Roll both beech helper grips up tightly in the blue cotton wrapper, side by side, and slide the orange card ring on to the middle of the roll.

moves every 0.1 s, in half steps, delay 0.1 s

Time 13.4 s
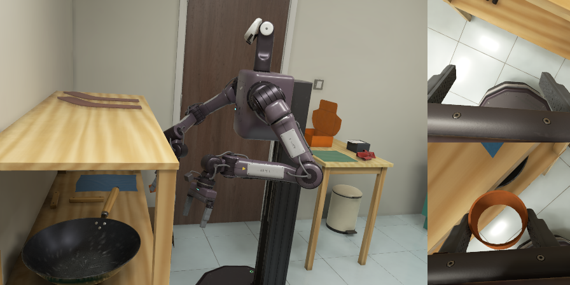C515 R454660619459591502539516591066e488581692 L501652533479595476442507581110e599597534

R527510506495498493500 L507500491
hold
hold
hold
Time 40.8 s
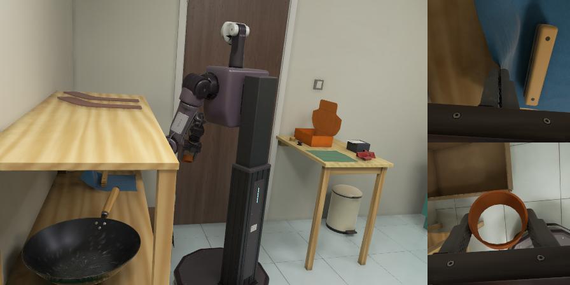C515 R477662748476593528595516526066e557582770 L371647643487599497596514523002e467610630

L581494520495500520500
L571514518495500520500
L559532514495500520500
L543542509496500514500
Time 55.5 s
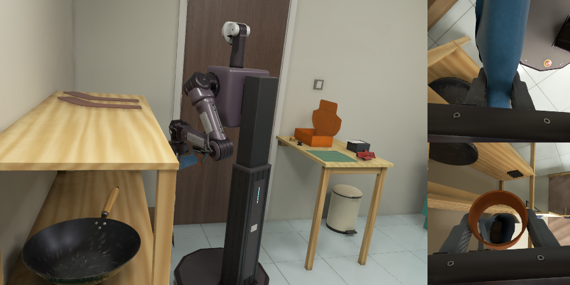C515 R491654721474549417597512477066e574583770 L470649678505600508588500452027e522600601

R481496461502488501500
R496490467
R508484475503500499500
R514486480505504499500
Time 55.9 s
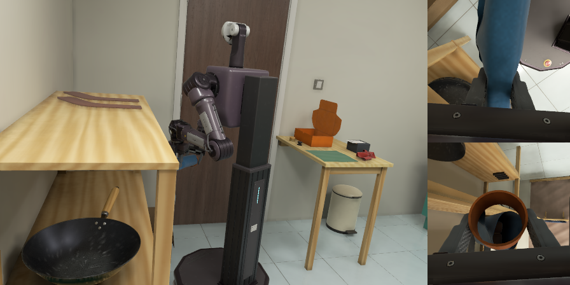C515 R487653713484550415599513489066e565584770 L470649677505600508588500452027e522600601

R513488482507510495500
R504492486512518491500
R495496485518524490500
R492498486519528491500
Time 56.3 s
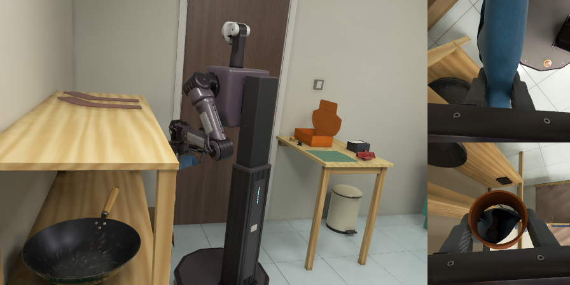C515 R489650710480557420598510482066e573584770 L470649678505600508588500452027e522600601

R492498486519530491500
R493498484519530491500
R490498485516528493500
R485498478512522495500
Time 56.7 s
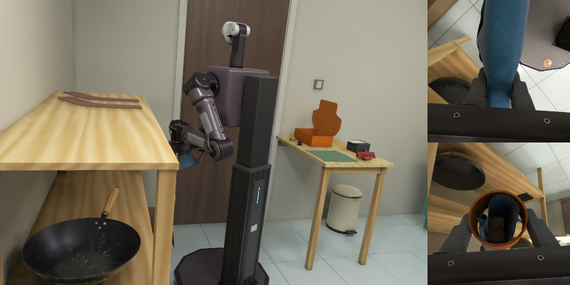C515 R487650707468570436592507462066e579584768 L470649677505600508588500452027e522600601

R481496468508514498500
R480496463
R478496462
R479496460
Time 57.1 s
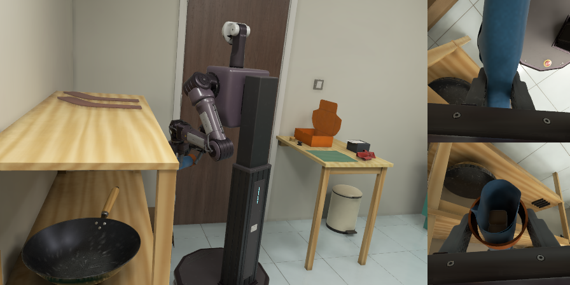C515 R483650701463574444587507452066e578588766 L470649677505600508588500452027e522600601

R479496460e467512492
R479496460
R477496464
R481496466
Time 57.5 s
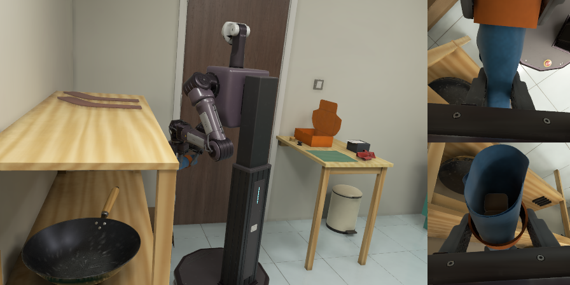C515 R478649692463574444587507452066e571591764 L470649677505600508588500452027e522600601

R487498471
R493498484
R499498495
hold
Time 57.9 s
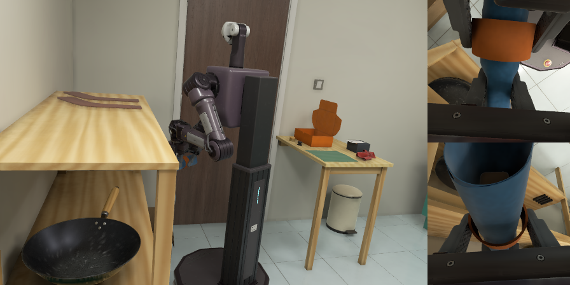C515 R475649687463574444588507452066e566593761 L470649677505600508588500452027e522600601

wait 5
R503498499500500500522
hold
R501500498
hold
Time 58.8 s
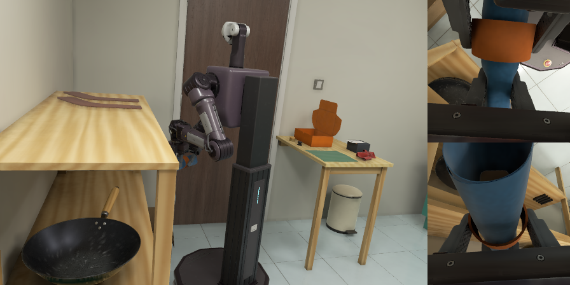C515 R475649687463574444587507452070e566593761 L470649677505600508588500452027e522600601

hold
hold
hold
R506490506
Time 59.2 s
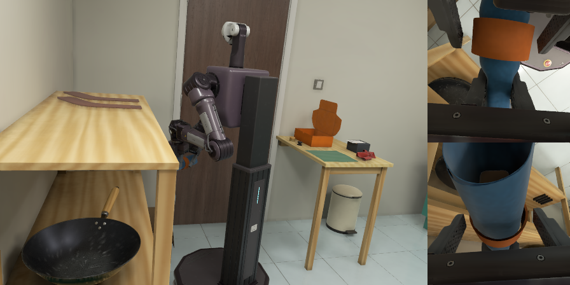C515 R475649686463574444588507452088e566593761 L470649677505600508588500452027e522600601

R511478513
R521458531 L501498498
R533438547 L498500496500498500500
R528432544501500503500 L475502476499488506500
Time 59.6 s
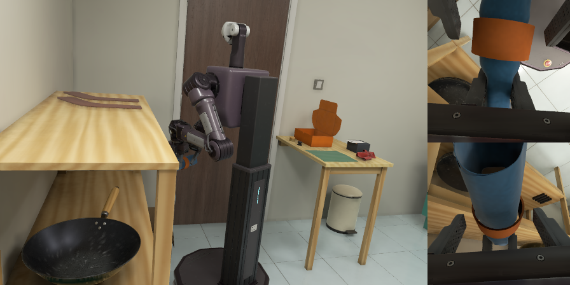C515 R477644690463574444587507452088e569591764 L470649677505600508588500452027e522600601

R513440529501498505500 L441506447496474511500
R498452511503498506500 L416508425494466515500
R489466498503498506500 L408510420493462519500
R485474494503498506500 L406510419494462522500
